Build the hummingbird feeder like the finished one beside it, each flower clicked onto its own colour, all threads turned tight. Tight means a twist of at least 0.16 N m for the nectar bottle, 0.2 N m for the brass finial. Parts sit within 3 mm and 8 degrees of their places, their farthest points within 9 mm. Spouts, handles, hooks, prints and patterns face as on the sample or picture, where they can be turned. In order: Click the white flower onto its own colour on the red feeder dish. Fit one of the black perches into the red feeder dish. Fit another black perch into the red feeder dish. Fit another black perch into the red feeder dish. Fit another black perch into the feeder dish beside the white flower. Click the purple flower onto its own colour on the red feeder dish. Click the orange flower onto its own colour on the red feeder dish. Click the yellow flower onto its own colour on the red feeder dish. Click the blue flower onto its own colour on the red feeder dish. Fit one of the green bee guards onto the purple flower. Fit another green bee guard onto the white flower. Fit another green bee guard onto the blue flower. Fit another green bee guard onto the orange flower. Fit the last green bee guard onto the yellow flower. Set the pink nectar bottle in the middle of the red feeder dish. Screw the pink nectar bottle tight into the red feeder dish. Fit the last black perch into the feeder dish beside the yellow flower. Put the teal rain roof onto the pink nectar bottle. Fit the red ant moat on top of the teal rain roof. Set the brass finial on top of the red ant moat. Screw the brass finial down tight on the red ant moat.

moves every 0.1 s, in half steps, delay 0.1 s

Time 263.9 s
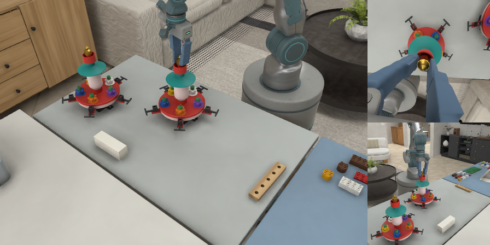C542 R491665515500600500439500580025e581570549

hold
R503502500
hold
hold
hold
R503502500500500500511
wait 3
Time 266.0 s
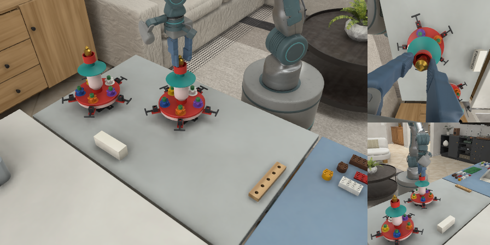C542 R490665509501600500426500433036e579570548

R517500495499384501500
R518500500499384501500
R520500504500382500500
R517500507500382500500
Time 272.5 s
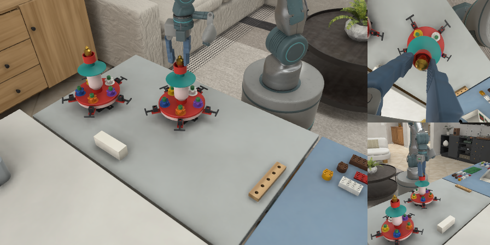C542 R497665511500600499600500491036e585569550

R500500516501410501500
R496502511500426500500
R495502507501444499465
R497502503501470499500
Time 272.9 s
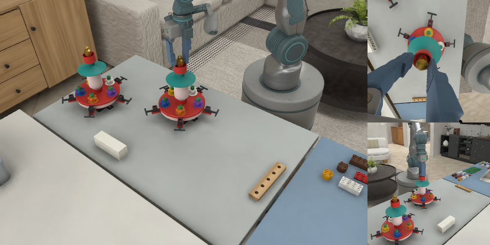C542 R496665514500600499586500551036e585569550

R501500501500490500500
hold
hold
hold
hold
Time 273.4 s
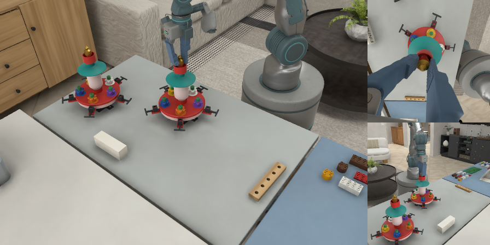C542 R496665514501600500581499558025e584569550

hold
R506498500500536500500
R507498496500572500500
R507498493500594500500
R506498492500606500500
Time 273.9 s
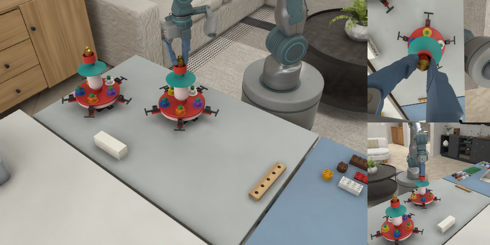C542 R496665513501600500596499528025e584569550

R505498490500612500500
R502498490500612500500
R501498492500612500500
R498498491500612500500
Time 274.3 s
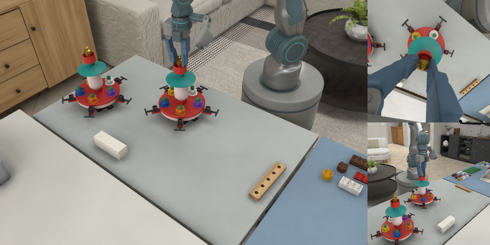C542 R496665510501600500587499450025e583569549

R496498493500612500500
R495498497500614500500
R493498498500614500500
R494498500500612500500
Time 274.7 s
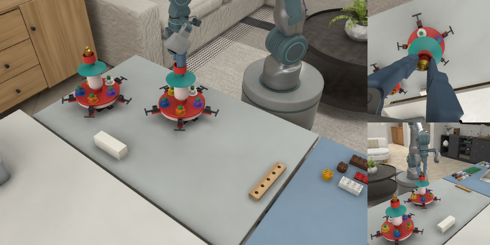C542 R494665509501600499522499403025e581570548

R494498502500612500500
R493498504500614500500
R494498505500614500500
R497498508500608500500
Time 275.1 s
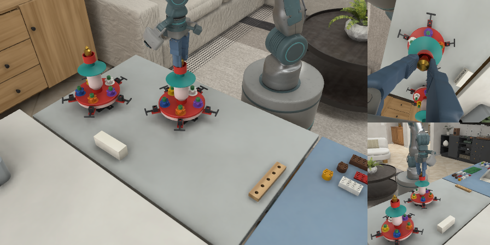C542 R491665509501600499444500417025e580570548

R498498507500588500500
R500498506500568500500
R501498504500556500500
R501498504500554500500
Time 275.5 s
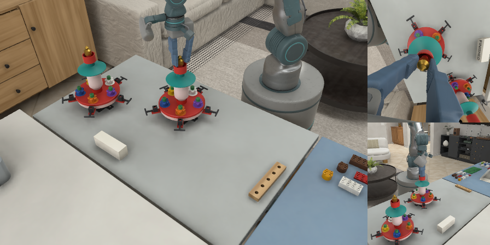C542 R490665511500600499407500463024e579570548

R502498506500554500500
R502498506500554500500
R504498504500552500500
R504498504500554500500
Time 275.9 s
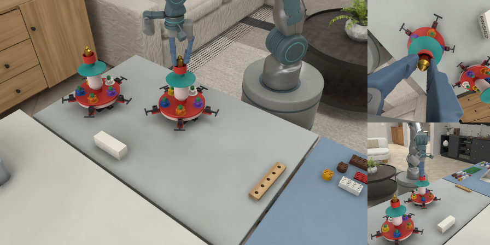C542 R490665512500600500400500500024e579570548

R504498504500556500500
R504502499500490500500
hold
hold
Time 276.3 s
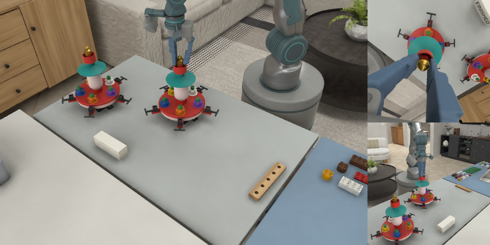C542 R490665512500600500401500511025e579570548

hold
hold
R506500500500512500500
R504500502499524499500
R504498502499520499500
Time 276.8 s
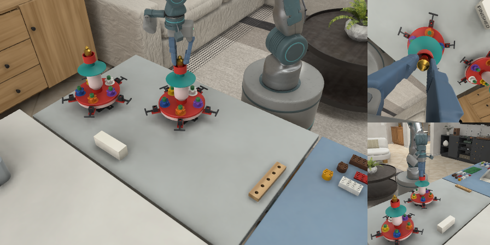C542 R490665512500600500401500512025e579570548

hold
hold
R504498499500504500511
hold
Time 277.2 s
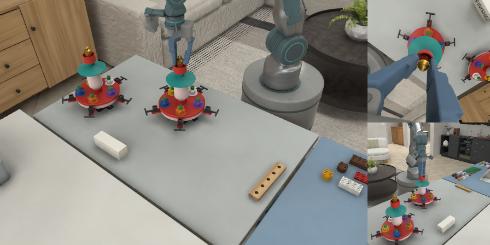C542 R490665513500600500402500519025e579570548

hold
hold
R504496502
R504480502
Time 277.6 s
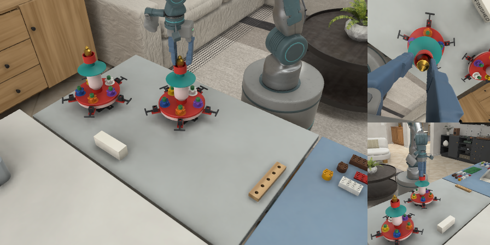C542 R490665512500600500402500520036e579570548

R503460503
R504436504
R514426507500502500525
R544436517
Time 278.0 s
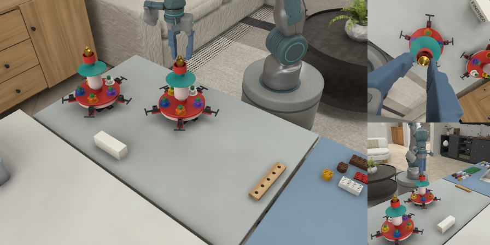C542 R490657513500600500402500521036e581570549

R579456529
R605478538
R608494538
R580508528
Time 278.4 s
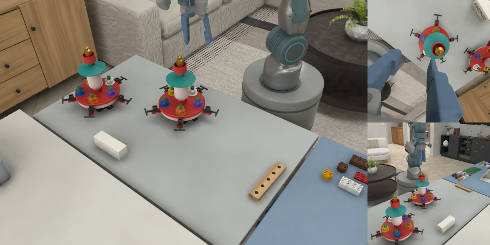C542 R504647518499600500402499521061e597568555

R546516518
R518514508
R507506505
hold
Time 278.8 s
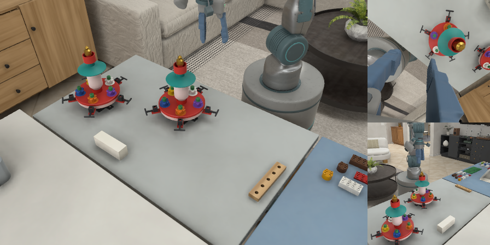C542 R516649522500600500402500521061e608568559

hold
hold
hold
R501500504
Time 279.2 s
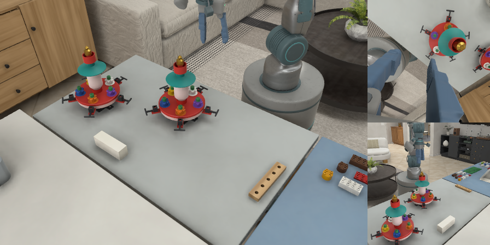C542 R516649522500600500402500521061e608568559

hold
R501500504
hold
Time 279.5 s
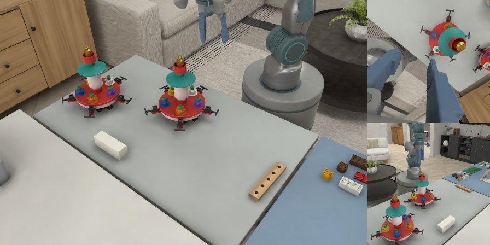C542 R516649522500600500402500521061e608568559

hold
hold
hold
hold
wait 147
done
